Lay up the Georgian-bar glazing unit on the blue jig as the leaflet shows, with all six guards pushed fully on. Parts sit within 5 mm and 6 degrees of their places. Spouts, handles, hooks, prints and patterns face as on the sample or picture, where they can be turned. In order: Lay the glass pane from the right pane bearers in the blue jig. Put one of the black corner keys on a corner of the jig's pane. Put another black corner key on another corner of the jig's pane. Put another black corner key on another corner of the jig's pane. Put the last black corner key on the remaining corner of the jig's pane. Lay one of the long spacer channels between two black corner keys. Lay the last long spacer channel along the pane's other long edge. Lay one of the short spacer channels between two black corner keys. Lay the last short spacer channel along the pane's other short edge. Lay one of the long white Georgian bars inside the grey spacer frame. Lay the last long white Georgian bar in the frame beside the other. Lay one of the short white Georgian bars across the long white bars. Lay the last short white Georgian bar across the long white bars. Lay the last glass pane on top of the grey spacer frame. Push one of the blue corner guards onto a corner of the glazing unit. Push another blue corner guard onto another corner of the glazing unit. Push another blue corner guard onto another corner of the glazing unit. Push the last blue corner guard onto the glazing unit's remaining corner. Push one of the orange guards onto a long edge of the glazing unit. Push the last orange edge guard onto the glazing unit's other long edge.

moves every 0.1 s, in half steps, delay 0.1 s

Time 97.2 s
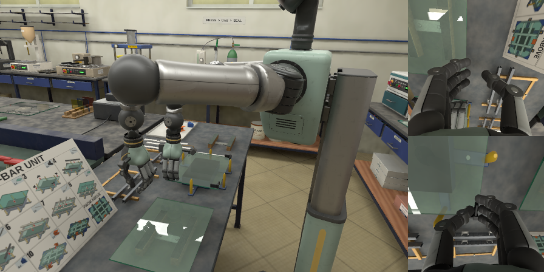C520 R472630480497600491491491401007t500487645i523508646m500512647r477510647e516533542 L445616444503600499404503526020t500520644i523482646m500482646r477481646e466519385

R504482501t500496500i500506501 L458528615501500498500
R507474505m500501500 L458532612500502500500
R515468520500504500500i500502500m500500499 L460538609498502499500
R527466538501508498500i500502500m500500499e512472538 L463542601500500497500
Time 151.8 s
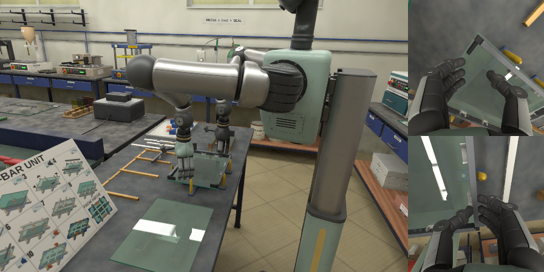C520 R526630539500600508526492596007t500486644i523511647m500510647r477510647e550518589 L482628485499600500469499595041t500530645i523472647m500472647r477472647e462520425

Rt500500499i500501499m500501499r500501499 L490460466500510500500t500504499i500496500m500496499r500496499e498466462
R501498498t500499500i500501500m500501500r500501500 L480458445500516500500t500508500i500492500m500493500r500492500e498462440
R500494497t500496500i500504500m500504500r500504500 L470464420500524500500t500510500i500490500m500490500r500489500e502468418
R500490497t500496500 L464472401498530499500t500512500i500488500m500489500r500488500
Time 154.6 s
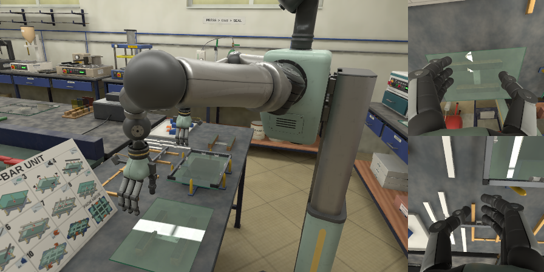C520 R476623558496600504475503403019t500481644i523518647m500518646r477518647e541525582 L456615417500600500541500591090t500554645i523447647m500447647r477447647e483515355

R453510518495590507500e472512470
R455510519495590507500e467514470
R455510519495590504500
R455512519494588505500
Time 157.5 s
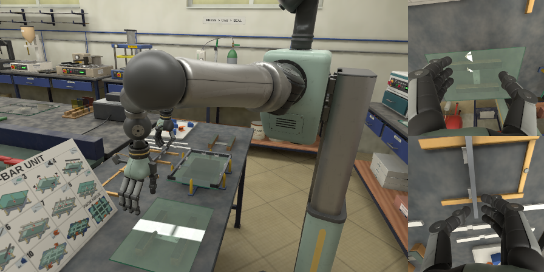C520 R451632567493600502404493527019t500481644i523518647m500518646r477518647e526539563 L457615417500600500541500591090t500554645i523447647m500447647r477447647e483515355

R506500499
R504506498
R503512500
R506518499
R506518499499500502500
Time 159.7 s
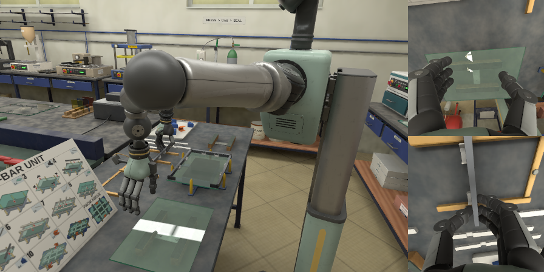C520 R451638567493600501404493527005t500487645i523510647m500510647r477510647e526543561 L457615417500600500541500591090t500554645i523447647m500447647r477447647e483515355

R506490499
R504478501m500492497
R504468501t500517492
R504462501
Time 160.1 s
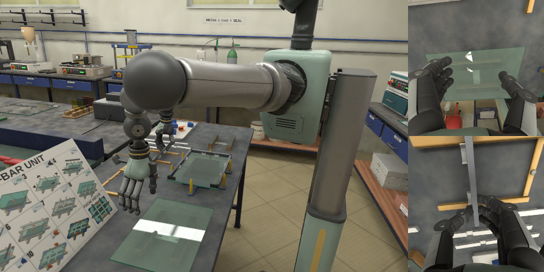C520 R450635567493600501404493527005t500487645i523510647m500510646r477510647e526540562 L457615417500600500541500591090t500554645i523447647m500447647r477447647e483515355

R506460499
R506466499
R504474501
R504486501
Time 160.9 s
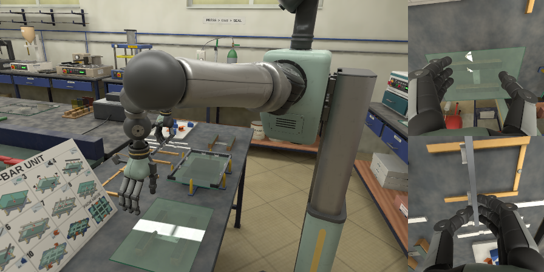C520 R451627567493600501404493527005t500487645i523510647m500510646r477510647e527536565 L457615417500600500541500591090t500554645i523447647m500447647r477447647e483515355

B499488516
B498479529
B498470540
B498463550
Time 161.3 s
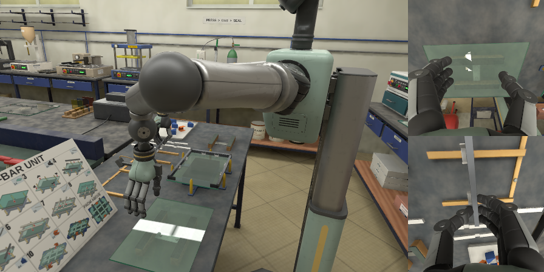C520 R446627563493600501402493519005t500487645i523510647m500510646r477510647e523537567 L465615414500600501534499594090t500554645i523447647m500447647r477447647e495515354

B498457559
B498451567
B498447572
B498444575
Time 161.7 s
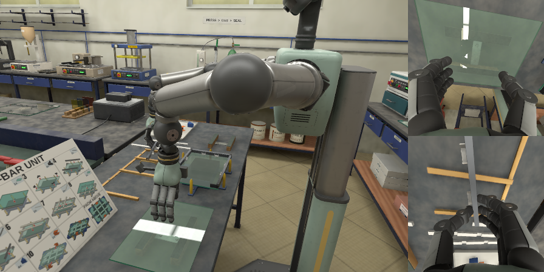C520 R439627553493600499400493503005t500487645i523510647m500510646r477510647e515537569 L482615409500600500517500598090t500554645i523447647m500447647r477447647e517515355

B499443577
B499444576
B498445576
B498448571
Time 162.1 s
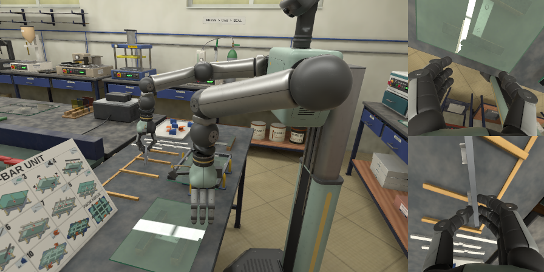C520 R431627538493600498402493479005t500487645i523510647m500510646r477510647e501537571 L506615408500600500494500600090t500554645i523447647m500447647r477447647e553515364

B498452564
B498458557
B498465548
B499473537
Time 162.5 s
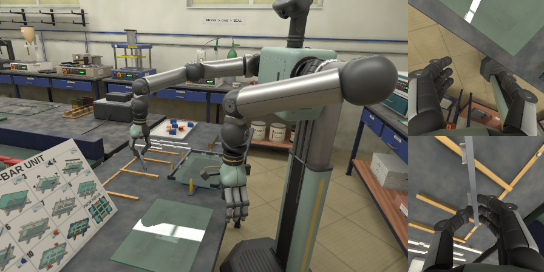C520 R427627525494600496408493461005t500487645i523510647m500510646r477510647e489537570 L526615412500600500475500597090t500554645i523447647m500447647r477447647e582515377

B499481526
B499489516
hold
hold
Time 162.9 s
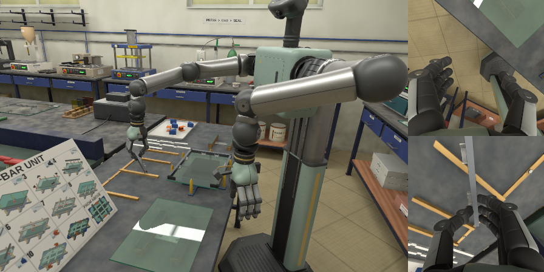C520 R426627520494600496411493455005t500487645i523510647m500510646r477510647e484537569 L532615414500600500469500595090t500554645i523447647m500447647r477447647e593515385

hold
hold
hold
hold
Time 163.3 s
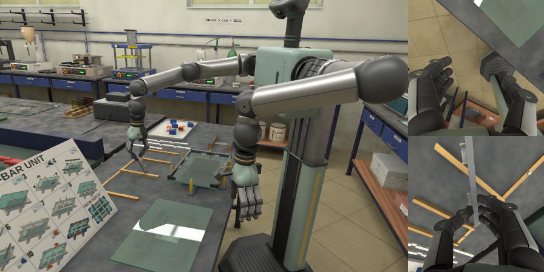C520 R426627519494600496411493455005t500487645i523510647m500510646r477510647e484537569 L532615413500600501469499595090t500554645i523447647m500447647r477447647e593515385

R512492496500496500500 Lt500494500i500503500m500502500r500503500
R523486485500490500500e500484497 Lt500490500i500506500m500506500r500506500
R541480470499484502500e495470504 Lt500488500i500510500m500509500r500510500
R559478458500476500500e499468502 Li500511500m500511500r500511500
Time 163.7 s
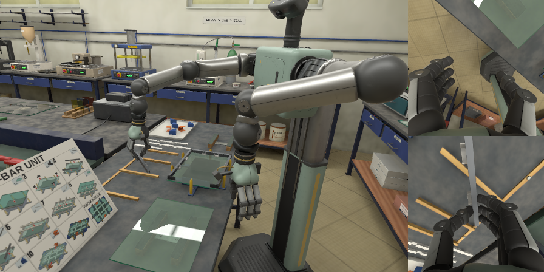C520 R431625516494600496414493449005t500487645i523510647m500510646r477510647e484533571 L532615413500600500469500595077t500546645i523453647m500452647r477453647e593515385

R575476445498468499500e499464494 Li500511500m500511500r500512500
R587476436498462499500e499466484 Lt500496500i500511500m500512500r500511500
R593478431500460500500 Lt500496500i500512500m500512500r500512500
R593484431500460500500 Lt500493500i500505500m500506500r500505500
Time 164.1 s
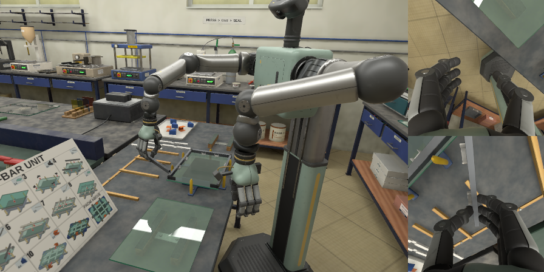C520 R446620504495600494428492431005t500487645i523510647m500510646r477510647e484527571 L532615413500600500469500595060t500541645i523465647m500464647r477465647e593515385

R595492428497458500500 Lt500491500i500505500m500505500r500505500
R591498430497458500500 Lt500499500i500501500m500501500r500501500
R589506433497460500500 Lt500496499i500505499m500505499r500505499
R583512438497464500500e514500449 Lt500498500i500502500m500502500r500502500
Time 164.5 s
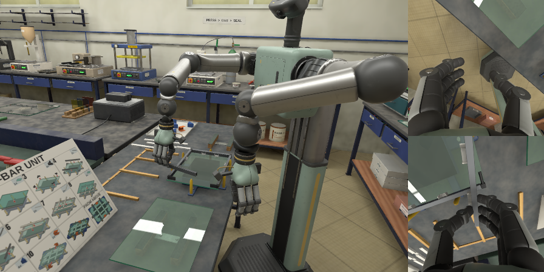C520 R468620486496600492457491410005t500487645i523510647m500510646r477510647e486526561 L532615413500600500469500595048t500535645i523470647m500470647r477471647e593515385

R566514451500472500500e515504452 Lt500495500m500502500e494498501
R546514466500480500500e510512461 Lt500498500
R526512484498488499500e505510479 Lt500492498i500505499m500505499r500505499
R512506494 L499496504t500499500i500501500m500501500r500501500e498500499
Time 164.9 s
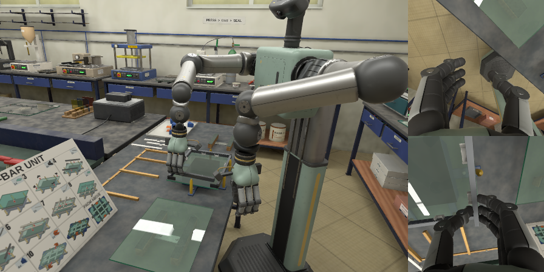C520 R479623478497600491472491404005t500487645i523510647m500510646r477510647e488527554 L532615413500600500469499595041t500531645i523473647m500473647r477473646e593514385

L500496517500504500500t500497500i500501500m500501500r500501500
L500496532500506500500t500500501i500498500m500498500r500498500
R500496503499500502500 L495494555500512500500r500498500
L492496580500518500500
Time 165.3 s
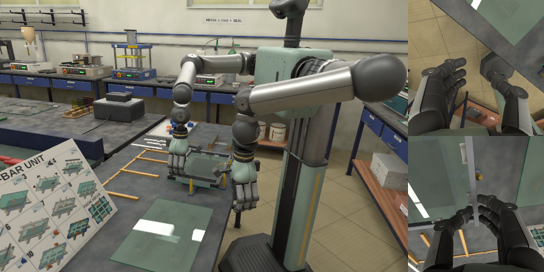C520 R480624477497600491472490404005t500487645i523510647m500510646r477510647e488527554 L532614419500600501474499596039t500529645i523473646m500473646r477473646e589514386

R500498503 L488496604500524500500
L486498617500528500500e401476533
L487500623500530500500e389476546
L487504626502528501500e388486555
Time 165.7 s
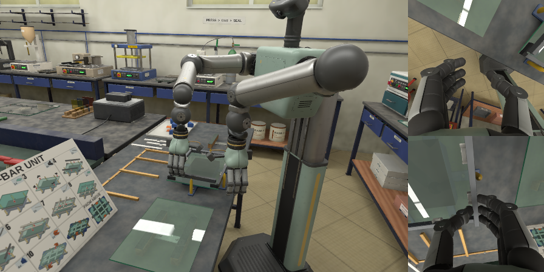C520 R479624477497600491472490404005t500487645i523510647m500510646r477510647e488527553 L529614440500600500491500600040t500529645i523472646m500472646r477472646e574511390

L489506627502528501500e388496565
L489508627502530501500e389500578
L488512624502528501500e395506590
L487514623502528501500
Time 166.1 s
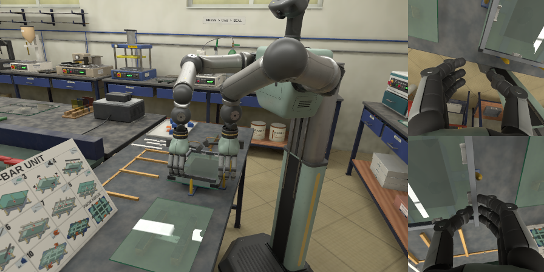C520 R479624477497600491472490404005t500487645i523510647m500510646r477510647e488527553 L526616466500600500513500599040t500529645i523472646m500472646r477472646e549508405

L488516624500528500500
L488518624500528500500
L490520625502530501500
L491522621502530501500
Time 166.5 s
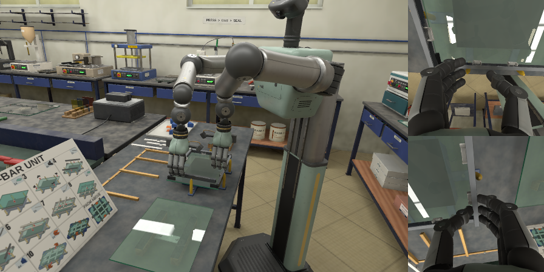C520 R479624477497600491472490404005t500487645i523510647m500510646r477510647e488527553 L522621496500600500536501593040t500529645i523472646m500472646r477472646e525513434

L491526616502528501500e456526611
L491528606502524501500e468524605
L494526589502520501500
L495522563502514501500
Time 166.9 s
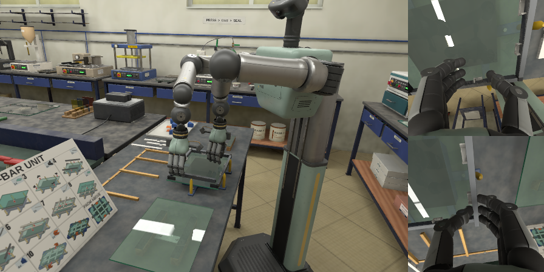C520 R479624478497599490472490404005t500487645i523510647m500510646r477510647e488527553 L519627519499600500553501585040t500529645i523472646m500472646r477472646e518518457

L498518538502508501500
L498510516500504500500
L502504504500502500500
L503500500
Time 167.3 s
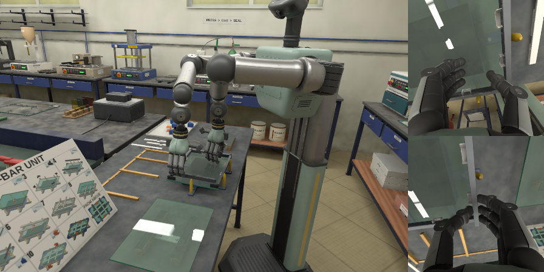C520 R479624478497599490472490404005t500487645i523510647m500510646r477510647e488527553 L519630524500600500557501582040t500529645i523472646m500472646r477472646e517521463

L503498500
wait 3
R501498498 L501500498
L502500497
hold
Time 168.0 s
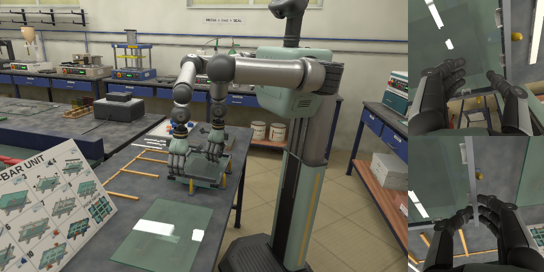C520 R479624477497599490472490404005t500487645i523510647m500510646r477510647e488527553 L519630524499600500557500582040t500529645i523472646m500472646r477472646e517521462

R503498500
hold
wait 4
R506502502500500497500
R509504501499500494500
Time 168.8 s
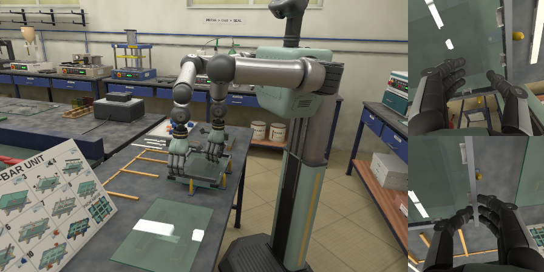C520 R479624477497600490472490404005t500487645i523510647m500510646r477510647e488527553 L519630523499600500557500582040t500529645i523472646m500472646r477472646e517521462

R509504501499500494500
R504504501
R502506501
R502506501501502498500
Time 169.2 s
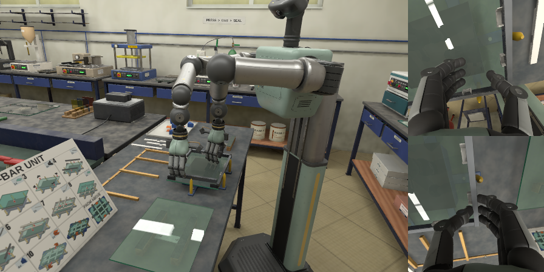C520 R480625477500599490472490404005t500487645i523510647m500510646r477510647e488529553 L519630524499600500557500582040t500529645i523472646m500472646r477472646e517521462

R502506501
R502504501498500499500
R499502502
R499500502500500503500
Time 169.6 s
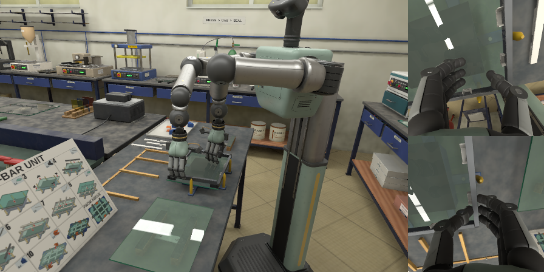C520 R480627477501599490472490405005t500487645i523510647m500510646r477510647e488530553 L519630523499600500557500582040t500529645i523472646m500472646r477472646e517521462

R502500501502500504500
R504500501502500504500 L503500500
R502506501 L503508500
R502510501 L503516500
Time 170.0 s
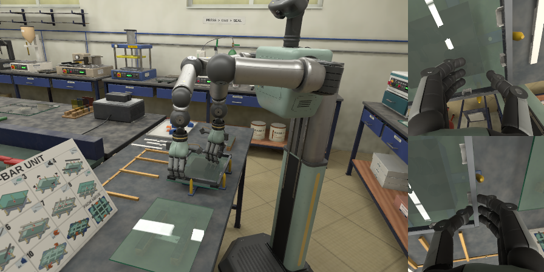C520 R480627477499600491472491405005t500487645i523510647m500510646r477510647e488530553 L519630523499600500557500582040t500529645i523472646m500472646r477472646e517521462

R503514502 L502512501
R504516501499500502500
R503516500
R502514501r500490495 Lt500501500i500500501m500500501
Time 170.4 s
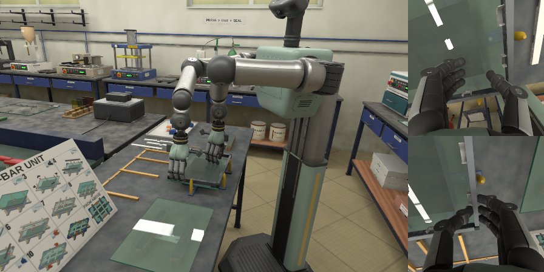C520 R480630477498600490472490405004t500488645i523510647m500510646r477510647e488532552 L519631524499600500557500582040t500529645i523472646m500472646r477472646e517522462

R502514501
R502512501 Lr500501501
R502506501 L501498498
R502500501 L501490498
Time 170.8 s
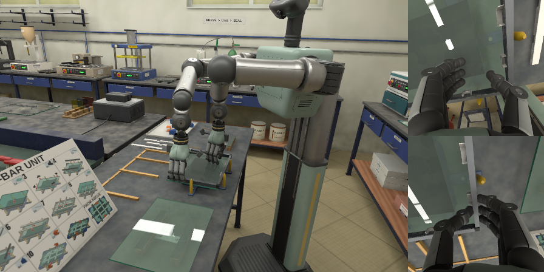C520 R480630477498599490472490405004t500488644i523510647m500510646r477510646e489532552 L519631524499600499557501582040t500529645i523472647m500472647r477472647e517522463

L500490500
L502492501
hold
hold
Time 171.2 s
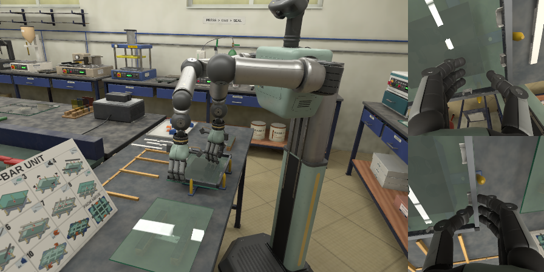C520 R480630477498600490472490405004t500488645i523510647m500510646r477510646e488532553 L519630524499600500557501582040t500530645i523472647m500472647r477472647e517521462

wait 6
R502500501
hold
R500500500502498501500
hold
R500500500
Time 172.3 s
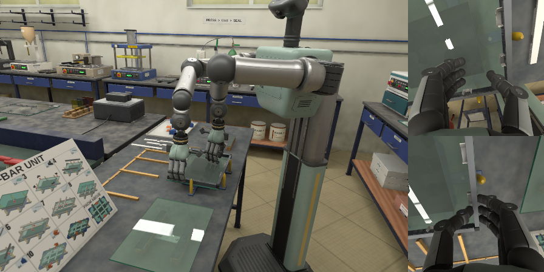C520 R480630477498600491473491404004t500488645i523510647m500510646r477510646e489532552 L519630524499600500557500582040t500530645i523472647m500472647r477473647e517521462

R500500500
hold
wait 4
Rt500508497i500494498m500495498r500495498 L503494500
Rt500499500i500499500m500499500r500499500 L503488495
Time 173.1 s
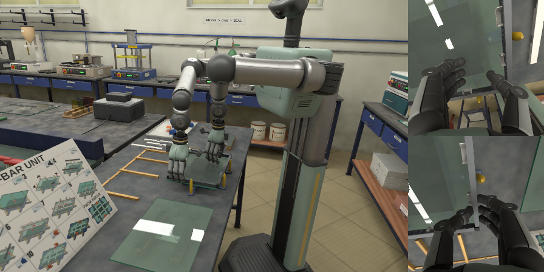C520 R480630477498600491473491404004t500488645i523510647m500510646r477510646e489531552 L519630524499600500557500582040t500530645i523472647m500472647r477472647e517521462

Ri500501500m500501500r500501500 L504480481500496500500
R502502501 L505474462500490500500t500501500i500499499m500499499r500498499
Rt500500499i500501500m500501500r500501500 L507470434500484500500t500505500i500495499m500496499r500495499
Rt500499500i500501500m500501500r500501500 L511468408500478500500t500508500i500492500m500492500r500491500
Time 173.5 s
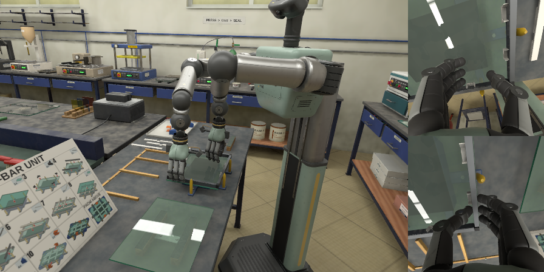C520 R479630477498600491473491404008t500486645i523511647m500511647r477511647e489532552 L520625518499600500552500585041t500530645i523472647m500471647r477472647e519517453

Rt500495500i500505500m500505500r500505500 L514470390500474500500t500511500i500490500m500490500r500489500
Rt500494500i500506499m500505500r500505500 L515472378500472500500t500512500i500489500m500488500r500489500
Rt500493500 L513476377500472500500t500512500i500488500m500488500r500489500e563474383
Rt500494501i500502500 L514478376498470499500t500512500i500488500m500488500r500488500
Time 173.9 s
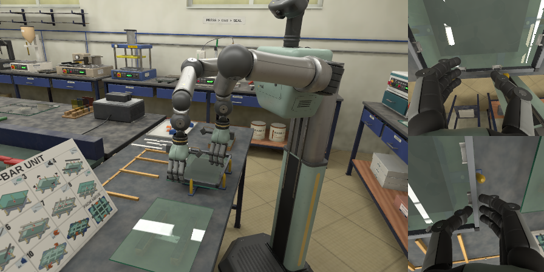C520 R479630477498600491473491404014t500483644i523516647m500516647r477516647e489532552 L522619493499600501534500594064t500541645i523460647m500460647r477460647e530511427

Rt500495501 L516480377498470499500t500512500i500489500m500489500r500489500
Rt500496501 L515484378498472499500
R502498501t500496501 L514486376498472499500
R502496501 L516488374498470499500e610496416
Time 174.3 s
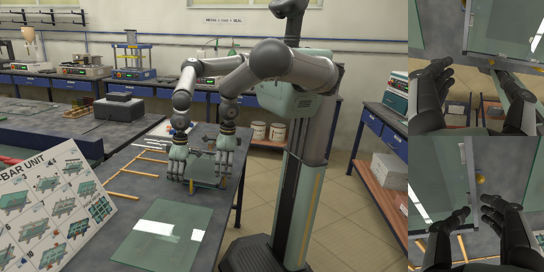C520 R479630477498600491473491404019t500480644i523517647m500517647r477517647e489532552 L526615466499600501513499599088t500553645i523448647m500448647r477448647e551509403

Rt500497501 L516490374498470499500e615498427
Rt500499501 L514492376497470500500
Rt500503500 L516496377497470500500
L515498381498470499500
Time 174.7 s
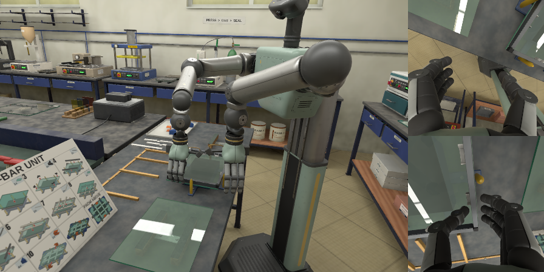C520 R480630477498600491473491404021t500478645i523517647m500517647r477517647e489532552 L529613438499600501490499600090t500554645i523448647m500447647r477448647e577511389

R500494503t500503500 L514502393498474499500
R500490503 L513504409498478499500e559514485
R501482506 L509502438497484500500
R500476510 L504500463497490500500
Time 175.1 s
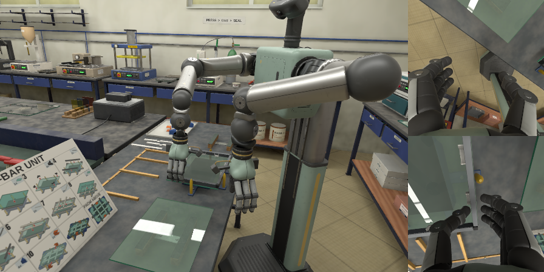C520 R480629477498600491473491404018t500481645i523517647m500517647r477517647e488530552 L532614416500600501472499596090t500554645i523448647m500447647r477448647e592515385

R496472527e490478517 L503500485
R489472546501500498500t500502500i500498500m500498500r500498500
R484478572t500506500i500495500m500495500r500495500 L502498504
R479486595t500502499i500498499m500499499r500499499
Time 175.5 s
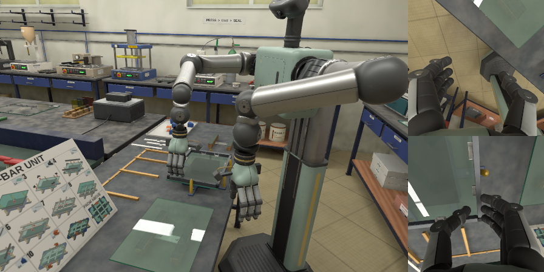C520 R478623484498600492473491404016t500482645i523516647m500516647r477516647e485526562 L532615413500600501469499595090t500554645i523448647m500447647r477448647e593515385

R476492610503500500500t500508498i500495499m500496499r500496499
R474496621t500503500i500498500m500498500r500498500e489486600
R474500621503500500500t500505499i500498500m500498500r500498500e495486597 L502498501e494498501
R474500621504500498500t500499501m500500501r500500501e501494596
